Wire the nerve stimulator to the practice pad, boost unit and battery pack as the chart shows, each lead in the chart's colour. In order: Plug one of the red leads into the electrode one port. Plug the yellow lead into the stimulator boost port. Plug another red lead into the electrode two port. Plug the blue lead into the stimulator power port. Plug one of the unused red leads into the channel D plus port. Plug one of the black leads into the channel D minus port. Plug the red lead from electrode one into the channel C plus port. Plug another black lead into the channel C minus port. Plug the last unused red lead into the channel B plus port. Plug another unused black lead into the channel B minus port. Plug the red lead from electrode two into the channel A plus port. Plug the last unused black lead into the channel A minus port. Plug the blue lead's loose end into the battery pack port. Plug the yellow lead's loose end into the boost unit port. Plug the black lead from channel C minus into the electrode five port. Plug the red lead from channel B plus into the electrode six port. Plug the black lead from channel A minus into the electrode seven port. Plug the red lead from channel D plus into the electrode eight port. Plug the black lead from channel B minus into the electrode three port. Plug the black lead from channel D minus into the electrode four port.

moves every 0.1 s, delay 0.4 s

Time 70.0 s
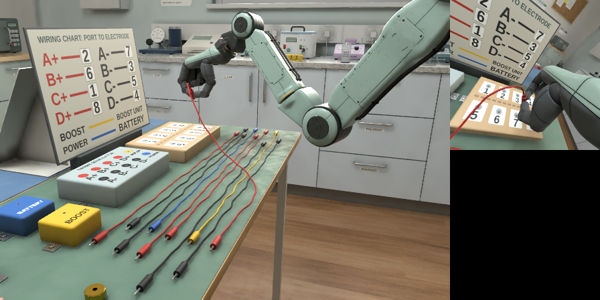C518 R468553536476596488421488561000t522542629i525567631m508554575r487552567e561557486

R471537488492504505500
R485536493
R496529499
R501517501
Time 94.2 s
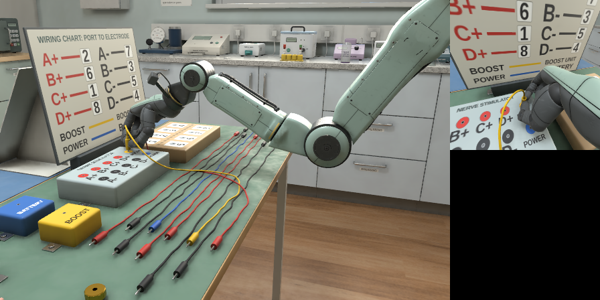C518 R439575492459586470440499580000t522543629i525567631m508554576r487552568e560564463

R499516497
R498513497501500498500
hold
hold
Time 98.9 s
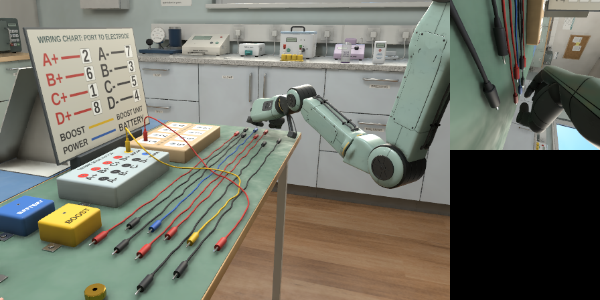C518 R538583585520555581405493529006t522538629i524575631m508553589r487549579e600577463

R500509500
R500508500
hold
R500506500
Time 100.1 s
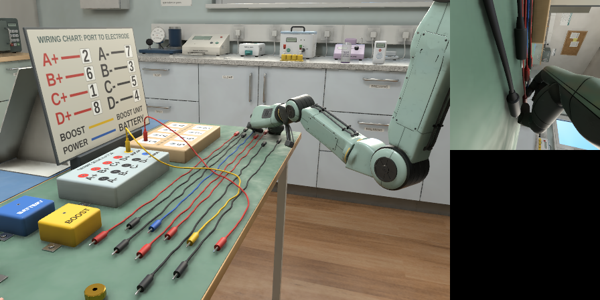C518 R538589585520556581406488532006t520539628i524574631m508553589r487549579e601577462

Rt501503500i500495500
Rt501504500i500494500
Rt502502499i501496498
Rt502508495i502491494m500500497r500500497
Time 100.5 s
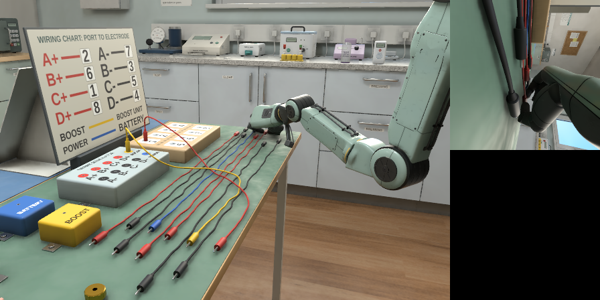C518 R537589585520556581406488532001t521541629i524570631m508553589r487549579e601577462

Rt503515491i503485490m500500496
Rt503516491i503484490r500500496
Ri502483490m500500496r500500497
Rm500500496r500500497
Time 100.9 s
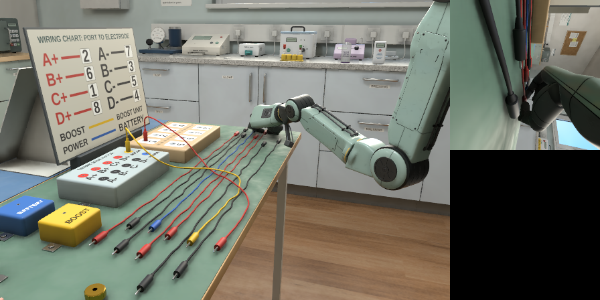C518 R537589585520555581406488532000t521543629i524569632m508553589r487549579e601577462

Rt503516492m500500496r500500497
Rm500500496r500501497
Rm500500496r500501497
R501505498
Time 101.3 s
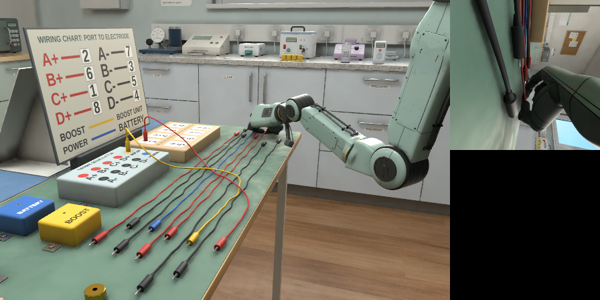C518 R537589586520555581406487532000t521544628i527568631m508553584r487549575e601577462

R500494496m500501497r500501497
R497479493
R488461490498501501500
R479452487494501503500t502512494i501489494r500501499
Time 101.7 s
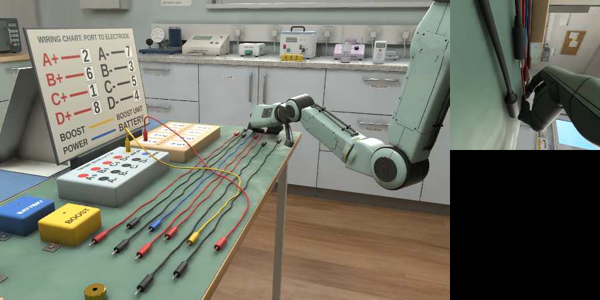C518 R537589585520556581406487532000t522544628i526569631m508553578r487550570e601577462

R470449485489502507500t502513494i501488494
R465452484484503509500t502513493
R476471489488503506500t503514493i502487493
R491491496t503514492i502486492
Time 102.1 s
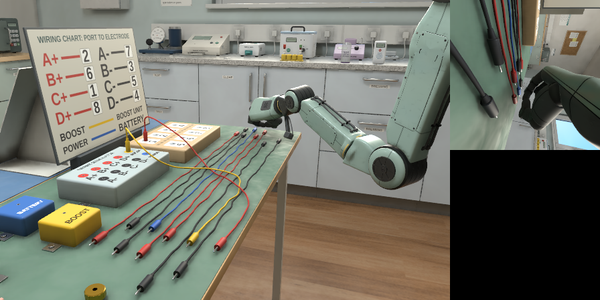C518 R534577582520558579406488533000t522549626i527562627m508554576r487551568e597576465

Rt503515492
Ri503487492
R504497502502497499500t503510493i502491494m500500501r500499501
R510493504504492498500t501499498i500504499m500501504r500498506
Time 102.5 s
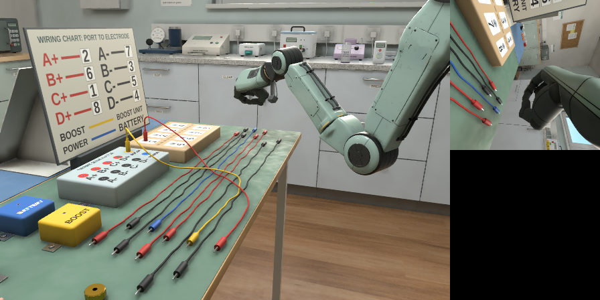C518 R523562576517572568409485539000t522549627i526561629m508554576r487552568e588572474

R516494507506486497500t501487501i499515501m500500508r500497508
R520499510508482495500t500484503i498518502m499498511r500499507
R521513511509481495500t500488502m499498509r500499507
R520530511508481496500t500496500i499505501
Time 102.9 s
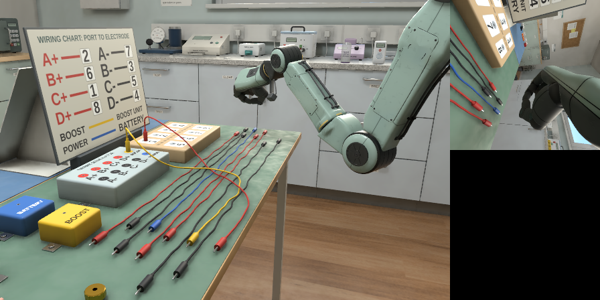C518 R524561577515570569408485535000t522548627i526561629m508554577r487551568e589572475

R517541510507484496500i500500501
R513544507505489497500i500499500
R508540504503493498500t500501500
R504532502
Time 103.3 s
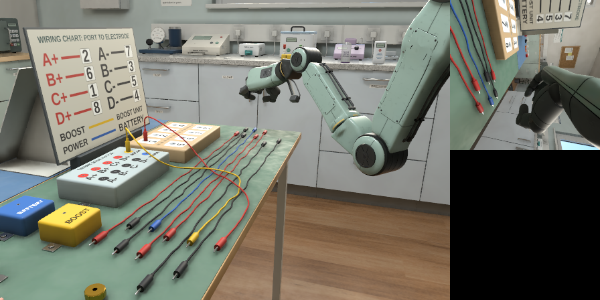C518 R532563582500561579401489508013t522534629i524579630m508552589r487548579e598575472

R502521500i500499500
R501510499t500501500
hold
hold
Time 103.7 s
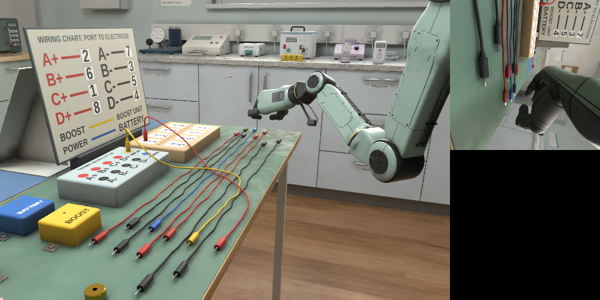C518 R536581585489556582401493492011t522535628i524578631m507552589r487548580e602576467

hold
hold
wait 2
R499507500501502500500
R498512500501504500500
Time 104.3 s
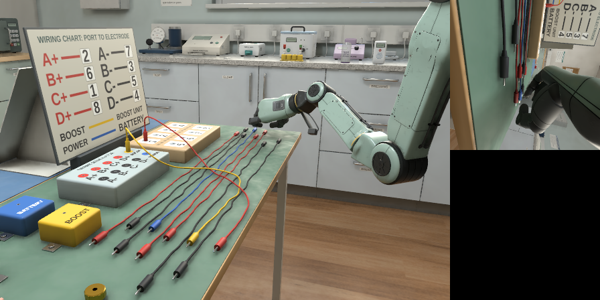C518 R536583585490556582401493492010t522536628i524578631m507552589r487548580e603576467

R499514499
R499512499
R500511500
R500508500
R500505500
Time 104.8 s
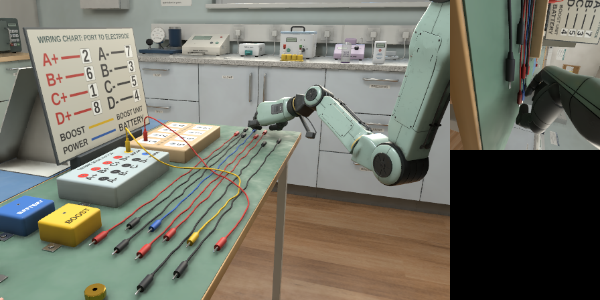C518 R536587585493555583400493496010t522536628i524578631m507552589r487548580e603577465

hold
Ri500499500
Rt502499502
Ri500498500
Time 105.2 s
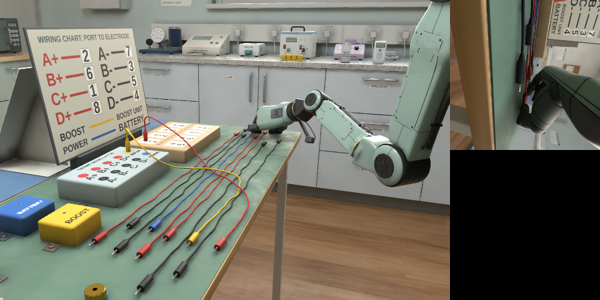C518 R536589585493555583400493496009t521536628i524578631m507552589r487548580e603577464

Rt501503501i500495500
R500505500i500495500
Rt502503501i501495500
Rt502502500i501494499
R500505500t502502500
Ri501494499
Rt501503500i501495500
Rt501503500i501495500
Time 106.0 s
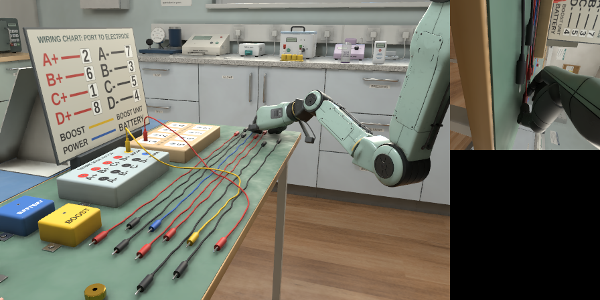C518 R536589585492555583400493496005t521539629i524573631m507552589r487548580e603577464

Rt501504500i501494500
Rt501501499i501496498r500500499
Rt502508496i502491495m500500497r500500497
Rt502514492i503485490m501500496r500500496
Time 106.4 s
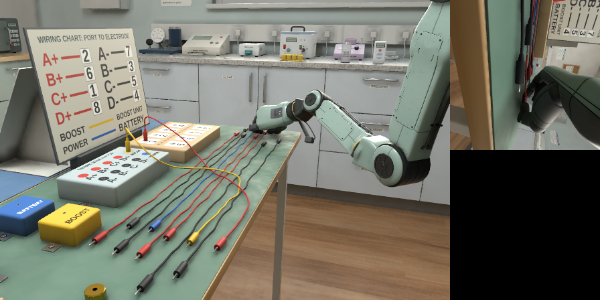C518 R536589585492555583400493496001t521541629i524571631m507552589r487548580e603577465

Rt502515492i503484491r500500496
Rt502516492i502484491m500500496r500500496
Ri503484491m500500496r500500497
Ri503483491m500500496r500500497
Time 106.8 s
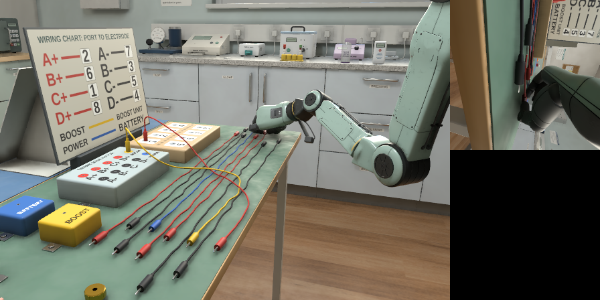C518 R536589585492555583400493496000t522543628i525568630m508552587r487548577e603577465

Rm500500496r500501497
hold
R500506500t504516491m500500496r500501497
hold
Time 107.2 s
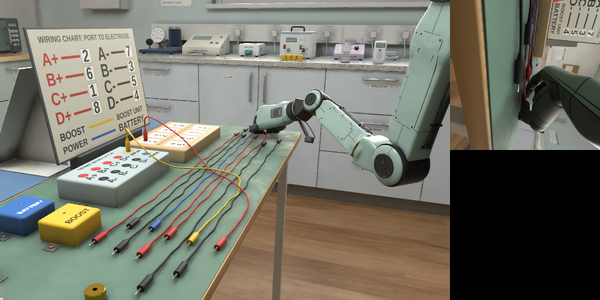C518 R536589585492555583400493496000t521544628i525569630m508552582r487548573e603577465

hold
Rm500502499r500501498
hold
hold
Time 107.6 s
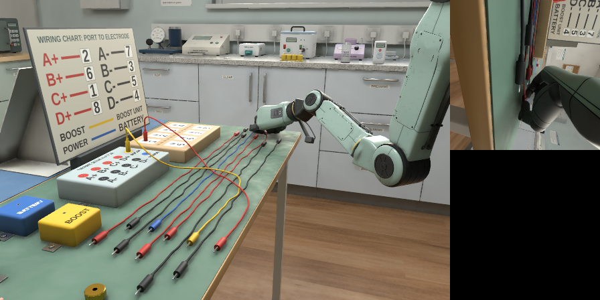C518 R536589585492555583400493496000t521544628i524568631m508552577r487550569e603577464

Rr499501500
R501504500
R500492497
R498477493499500500500
R490460489497502502500
R481451486493503503500t503515491i503485491m500500499
R471450484488505505500t503517490i503484490
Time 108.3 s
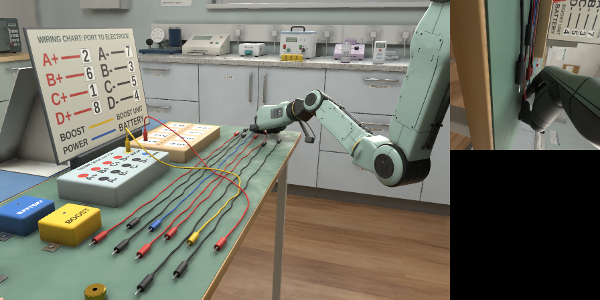C518 R536588584492555583400493495000t521543629i524568631m508554576r486551568e603577464

R465453484483507506500
R458456483479508508500
R453461481477509509500
R452470480475510510500
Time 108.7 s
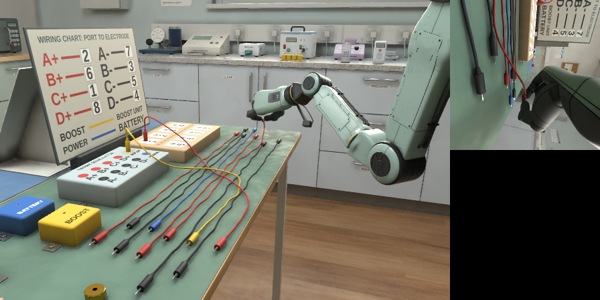C518 R528569578493563577401488501000t522544629i527568631m508554575r486551568e598575471

R452480481473511510500
R450489481472511510500
R447495479473510511500
R446500478474510512500
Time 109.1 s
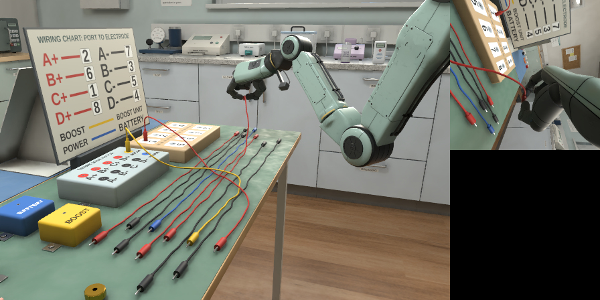C518 R509553569493585552404479520000t521544629i528568631m508554575r486551568e582567486

R446503478473511511500t505517490
R446507478473511511500
R446512478474511512500
R449519480475511512500
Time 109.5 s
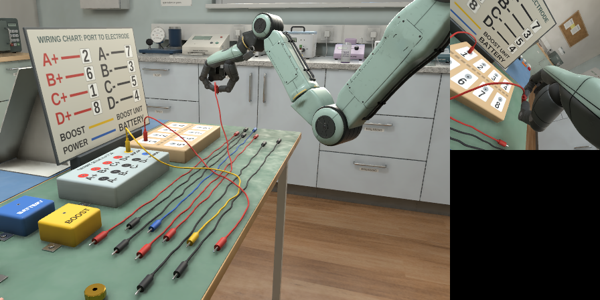C518 R489550560486597520412479542000t521544629i528568631m508554575r486551568e568557493

R453526481476510511500
R462535484481508509500
R472542488489505506500
R485540493495503504500
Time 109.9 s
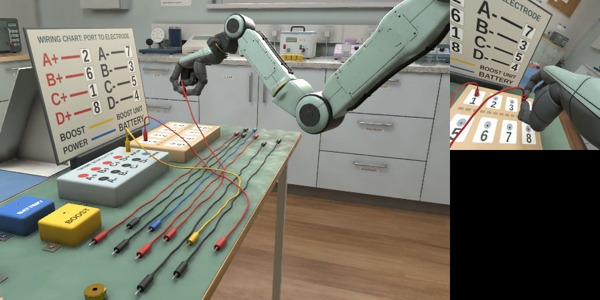C518 R464554548472595484423488563000t522544629i528568631m508554575r486551568e559552493

R496532498
R501519500
R501508501t505516491i500485491
Rt504512493i499489493r500501499
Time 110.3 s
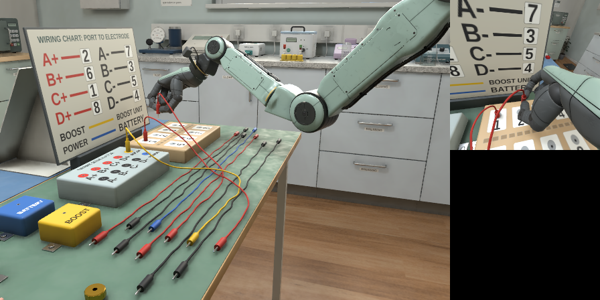C518 R449568541461585464430498572000t522544629i528568631m508554575r486551568e558553490

Rt503508495i499493496
Ri501494497
hold
hold
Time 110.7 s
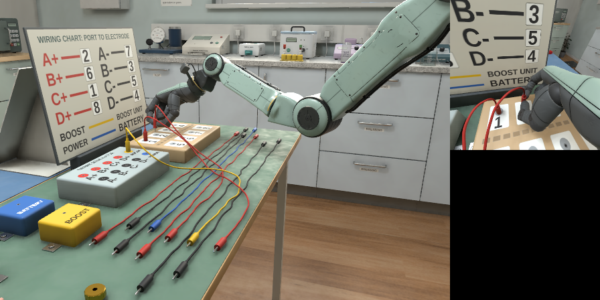C518 R448575541460584464431498572000t523543629i524568631m508554575r486551568e559554489

hold
R501504500
R502507500499499501500
R502508500
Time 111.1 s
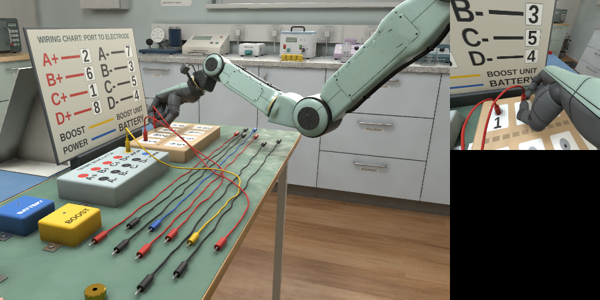C518 R448575541459584465431497572000t524543629i525568631m508554575r486552567e559554489

R501506500
R500505499
R500505499
hold
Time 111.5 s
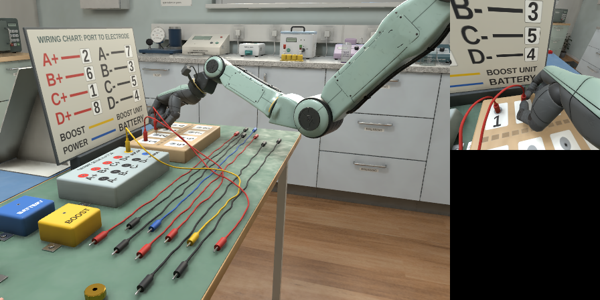C518 R449577541459584463431497572000t524543629i525568631m508554575r486552567e560555489

hold
Rt500510495i502491496r500499501
Rt500511494i502489495
Rt500513493i502488494
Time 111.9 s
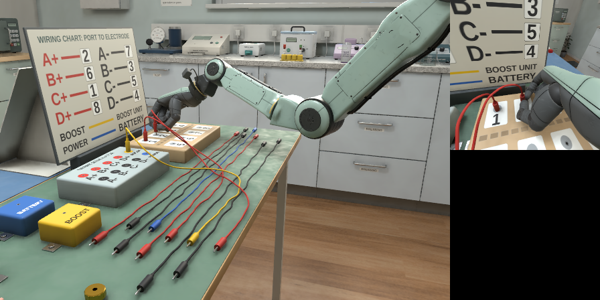C518 R449578541459584463431497572000t525544628i524568631m508554575r486552567e560555489

Rt501515492i503486492
Rt501516491i503484491
Rt501515492i501484491
Rt501510494i496488492r500501499
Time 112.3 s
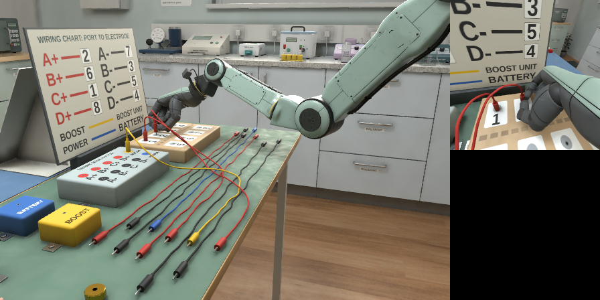C518 R449578541459584464431497572000t524544628i524568631m508554575r486551568e560555489

Rt502507496i498491494
R500502500t502508496i501490495
Rt502510495i502490495
Rt501512494i502488494
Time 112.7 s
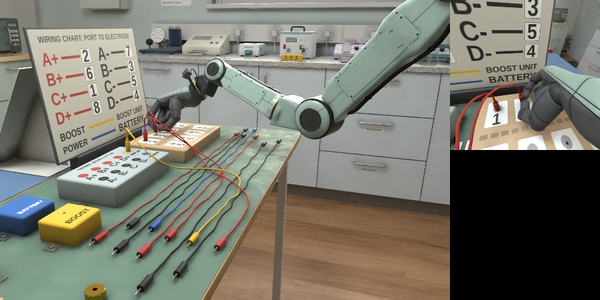C518 R449578541459584464431497572000t523544628i524568631m508554575r486552567e560555489

Rt502513493i503487493
R500502499t502516491i503484491
R500503499i503483490
R500503499t501514492i501484489
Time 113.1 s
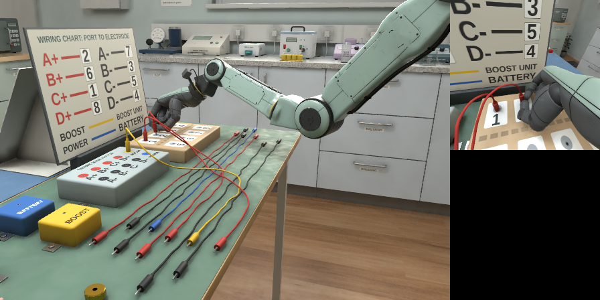C518 R449578541459584463431497572000t523544628i524568631m508554575r486552567e560555489

Rt502514492i502482488
R501503499500500500500i503482488
hold
hold
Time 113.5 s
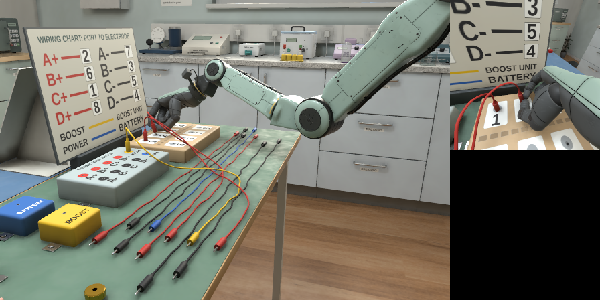C518 R449578541459583464431497572000t523546627i525568632m508554575r486552567e560555489

hold
R501503499499500502500
R502503500499500504500
R502503500498500506500
R502504499497500507500
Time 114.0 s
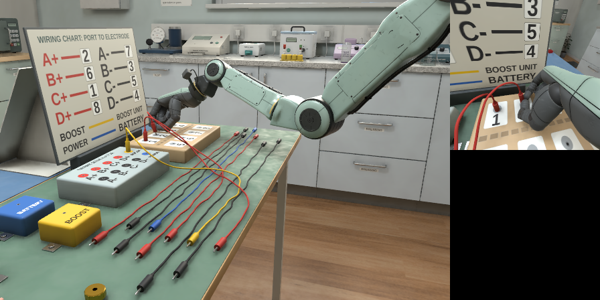C518 R449578541458583464431497572000t523546627i524568632m508554575r486552567e560555489

R502504500497500508500
R503504500497500509500
R502504500497500508500
R502505499498500507500
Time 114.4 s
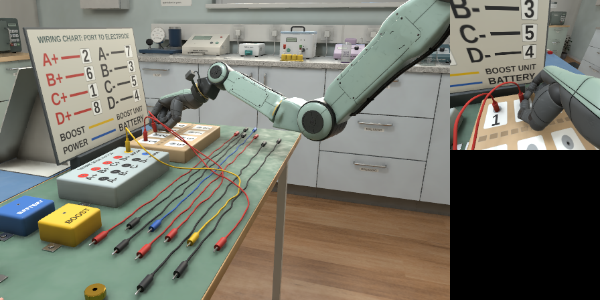C518 R449578541451578461431493572000t523546627i524568632m508554575r486552567e563557489

R501505499499500505500
R501505499499500502500t501513493i504482487
hold
hold
